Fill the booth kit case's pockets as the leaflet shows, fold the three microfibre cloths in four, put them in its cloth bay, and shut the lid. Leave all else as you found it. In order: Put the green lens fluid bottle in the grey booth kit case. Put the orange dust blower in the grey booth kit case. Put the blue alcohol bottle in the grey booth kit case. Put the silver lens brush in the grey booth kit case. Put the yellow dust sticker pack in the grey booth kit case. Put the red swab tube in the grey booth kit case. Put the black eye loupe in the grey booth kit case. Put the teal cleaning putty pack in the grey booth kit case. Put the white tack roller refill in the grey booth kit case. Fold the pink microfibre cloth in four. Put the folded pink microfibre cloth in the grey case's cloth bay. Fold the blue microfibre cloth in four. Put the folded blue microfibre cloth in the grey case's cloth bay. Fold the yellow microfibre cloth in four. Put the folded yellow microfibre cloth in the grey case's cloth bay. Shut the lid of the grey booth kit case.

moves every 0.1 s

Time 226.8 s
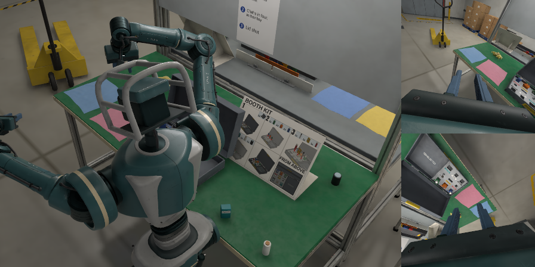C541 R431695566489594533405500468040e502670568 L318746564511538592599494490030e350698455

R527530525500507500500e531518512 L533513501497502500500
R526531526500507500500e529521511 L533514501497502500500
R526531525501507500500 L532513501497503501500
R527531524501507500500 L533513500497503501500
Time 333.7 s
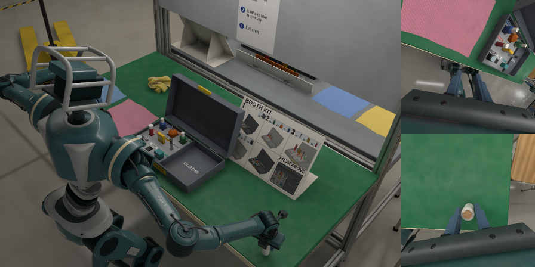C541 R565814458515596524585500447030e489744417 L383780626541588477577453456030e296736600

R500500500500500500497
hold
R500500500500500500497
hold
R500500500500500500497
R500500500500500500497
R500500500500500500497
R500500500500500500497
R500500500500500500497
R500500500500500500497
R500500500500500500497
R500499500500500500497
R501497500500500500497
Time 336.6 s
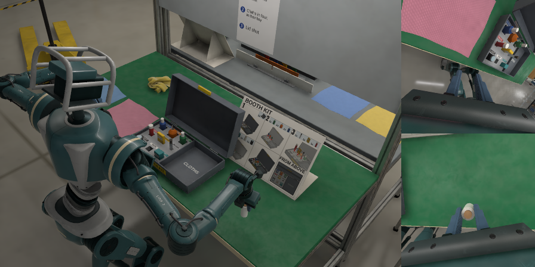C541 R545796489515596523585499447026e490741418 L383780626541588477577453456030e296736600

R473499536e514497510
R473499536e516497512
R472499536e519493515
R472500536e521491517
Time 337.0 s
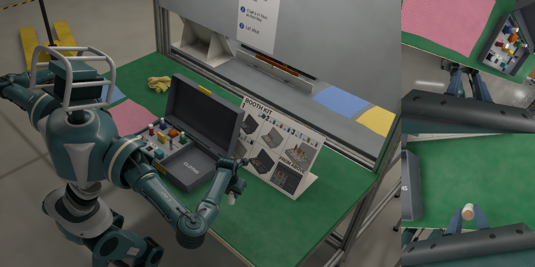C541 R533795505516596523584499446026e497739423 L383780626541588477577453456030e296736600

R472500536500499501500
R473499535
R472499535
R472499536
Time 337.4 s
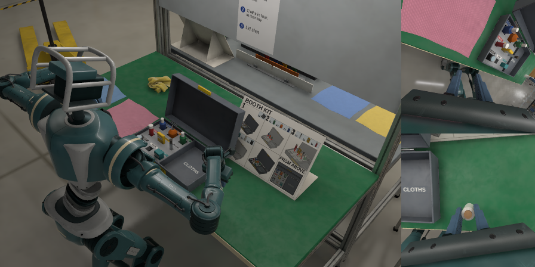C541 R521795520515596523585500447026e507734433 L383780626541588477577453456030e296736600

R472499536
R473499536e524484542
R472499535
R472499534500501500500
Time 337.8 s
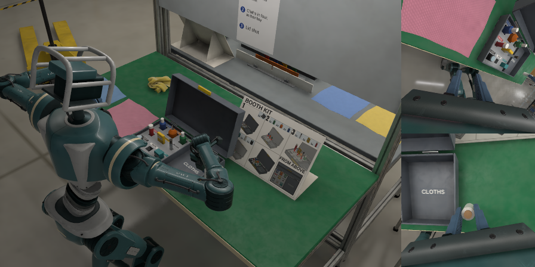C541 R509794535515596523585499447026e518728450 L383780626541588477577453456030e296736600

R472500532
R472499530500502501500
R472499528501503501500e508489547
R471499527501503500500
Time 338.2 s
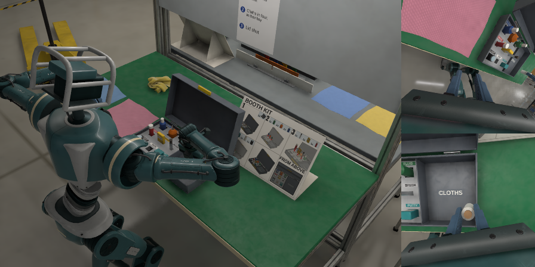C541 R498794547515596523583500444026e523724471 L383780626541588477577453456030e296736600

R472498526500503500500
R472499525500503500500
R472499526500503501500
R471499526500503501500
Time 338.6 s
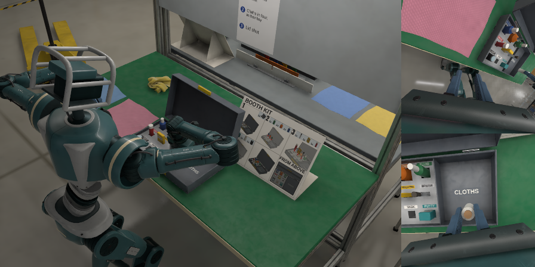C541 R486794558517596522581500441026e523721490 L383780626541588477577453456030e296736600

R471499525500503500500e491494545
R471498525500503500500
R471498525500502500500
R471499524
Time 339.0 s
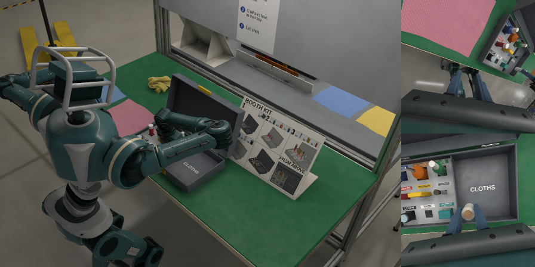C541 R474793569518596521578499437026e518720509 L383780626541588477577453456030e296736600

R471500523
R471500522
R470500522
R470500522e479500532
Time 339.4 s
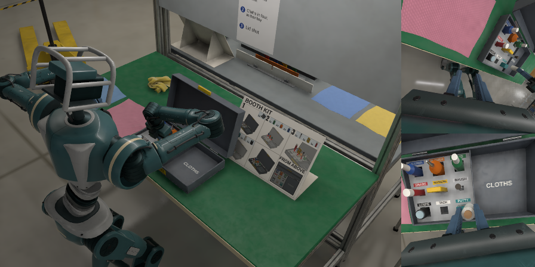C541 R461793578518596521578499437026e510721524 L383780626541588477577453456030e296736600

R471501522e478500530
R473502521e478502527
R476505519500501501500e480505523
R480507516
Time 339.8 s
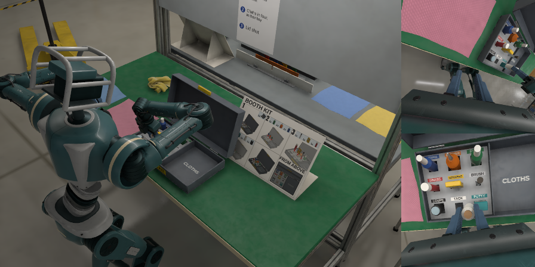C541 R450794587518596521578499437026e501722536 L383780626541588477577453456030e296736600

R484509514501500500497
R487511511501500500497
R490512508500500500497
R494512505500500500497
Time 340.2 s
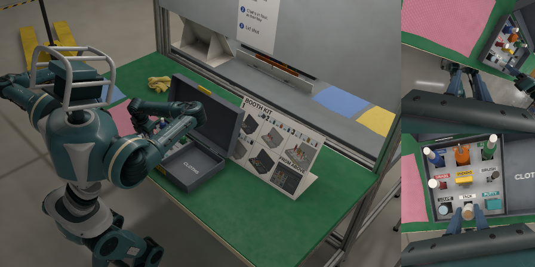C541 R444799592518596521577500437026e495725541 L383780626541588477577453456030e296736600

R497512503
R499511501500500500497
R500508500500500500497
R500505500
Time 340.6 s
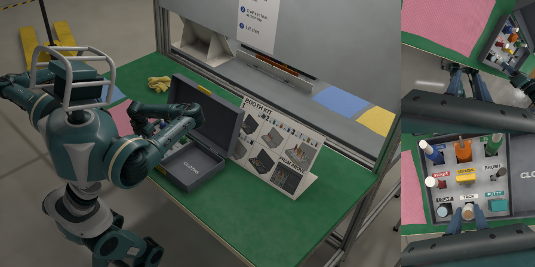C541 R444803593518596521577499437026e494728542 L383780626541588477577453456030e296736600

R500502500500500500497
R500501500500500500497
hold
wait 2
R501500499
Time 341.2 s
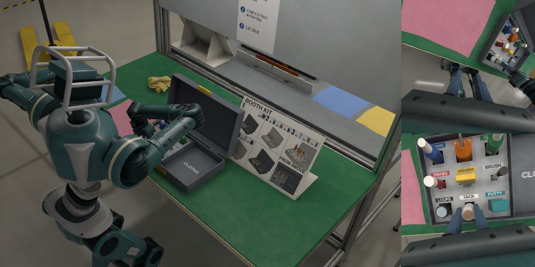C541 R443804593518596521577500437026e494728543 L383780626541588477577453456030e296736600

R502501499
R502502499500500500497
R500503500500500500497
R500502500500500500497
